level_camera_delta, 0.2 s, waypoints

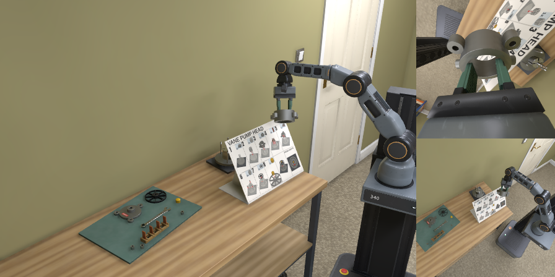R 343 742 1846, -1 95 -32, -100 -1 1, 39. Base. Camera 1097, -1 43 90, 100 2 0

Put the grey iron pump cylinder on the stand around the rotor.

R501496500499500500521 B495500510
